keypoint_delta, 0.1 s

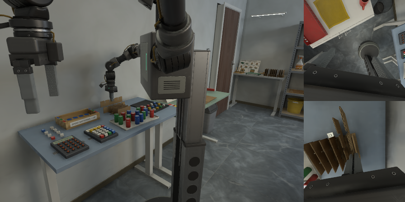R -337 452 1491, 0 100 0, -75 0 66, 2. L -227 111 376, 0 100 0, -18 0 98, 110. Base. Camera 545, 0 30 96, 100 -1 0

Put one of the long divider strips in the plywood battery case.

R480460478504500498498500504 L500500500 B500500500
